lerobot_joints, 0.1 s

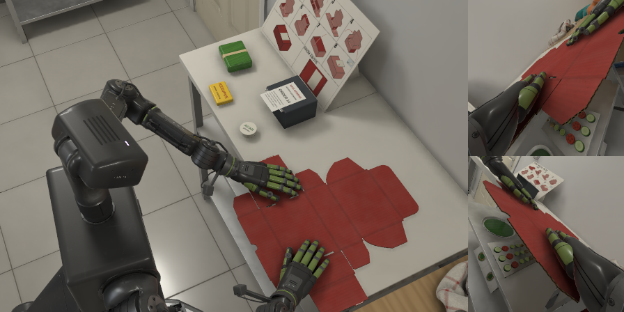R joints 35 53 -69 117 14 -28 45, 433 -85 801, 28 29 -92, 70 59 40, 29, tips 55 104 74, 27 144 97, 7 153 102, -15 144 98, -40 122 86. L joints 28 62 -61 119 9 -29 53, 449 175 803, 33 -19 -92, -80 46 -38, 28, tips 55 -104 74, 27 -142 98, 5 -152 103, -17 -143 99, -40 -123 85. Torso joints 395. Base. Camera 89 -696 2244, 18 58 -80, 95 -32 -2
{"right_j1.pos": 35.2, "right_j2.pos": 52.7, "right_j3.pos": -69.4, "right_j4.pos": 117.3, "right_j5.pos": 13.9, "right_j6.pos": -28.1, "right_j7.pos": 45.5, "right_grip.pos": 30, "right_thumb_x.pos": 55.1, "right_thumb_y.pos": 104.0, "right_thumb_z.pos": 74.4, "right_index_x.pos": 26.8, "right_index_y.pos": 143.6, "right_index_z.pos": 96.8, "right_middle_x.pos": 6.6, "right_middle_y.pos": 152.9, "right_middle_z.pos": 102.3, "right_ring_x.pos": -15.3, "right_ring_y.pos": 144.5, "right_ring_z.pos": 98.2, "right_little_x.pos": -40.3, "right_little_y.pos": 122.5, "right_little_z.pos": 85.6, "left_j1.pos": 28.4, "left_j2.pos": 61.9, "left_j3.pos": -61.1, "left_j4.pos": 118.7, "left_j5.pos": 9.0, "left_j6.pos": -29.2, "left_j7.pos": 53.3, "left_grip.pos": 29, "left_thumb_x.pos": 55.2, "left_thumb_y.pos": -104.0, "left_thumb_z.pos": 74.0, "left_index_x.pos": 27.0, "left_index_y.pos": -142.1, "left_index_z.pos": 98.0, "left_middle_x.pos": 4.6, "left_middle_y.pos": -152.3, "left_middle_z.pos": 103.3, "left_ring_x.pos": -17.5, "left_ring_y.pos": -142.6, "left_ring_z.pos": 98.9, "left_little_x.pos": -40.1, "left_little_y.pos": -122.7, "left_little_z.pos": 85.3, "t1.pos": 394.7, "forward.pos": 0.0, "left.pos": 0.0, "turn_left.pos": 0.0}

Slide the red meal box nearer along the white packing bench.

{"right_j1.pos": 37.4, "right_j2.pos": 52.5, "right_j3.pos": -71.3, "right_j4.pos": 116.8, "right_j5.pos": 17.3, "right_j6.pos": -30.0, "right_j7.pos": 44.5, "right_grip.pos": 27, "right_thumb_x.pos": 55.1, "right_thumb_y.pos": 104.0, "right_thumb_z.pos": 74.4, "right_index_x.pos": 26.6, "right_index_y.pos": 143.3, "right_index_z.pos": 96.7, "right_middle_x.pos": 2.9, "right_middle_y.pos": 146.8, "right_middle_z.pos": 108.3, "right_ring_x.pos": -17.3, "right_ring_y.pos": 138.5, "right_ring_z.pos": 104.2, "right_little_x.pos": -39.7, "right_little_y.pos": 121.9, "right_little_z.pos": 86.2, "left_j1.pos": 30.8, "left_j2.pos": 61.7, "left_j3.pos": -63.1, "left_j4.pos": 118.3, "left_j5.pos": 12.6, "left_j6.pos": -30.7, "left_j7.pos": 51.5, "left_grip.pos": 25, "left_thumb_x.pos": 55.2, "left_thumb_y.pos": -104.0, "left_thumb_z.pos": 74.0, "left_index_x.pos": 27.7, "left_index_y.pos": -140.6, "left_index_z.pos": 99.9, "left_middle_x.pos": 4.6, "left_middle_y.pos": -147.3, "left_middle_z.pos": 108.3, "left_ring_x.pos": -17.5, "left_ring_y.pos": -140.2, "left_ring_z.pos": 101.5, "left_little_x.pos": -40.1, "left_little_y.pos": -122.6, "left_little_z.pos": 85.4, "t1.pos": 394.4, "forward.pos": -0.1, "left.pos": 0.0, "turn_left.pos": 0.0}
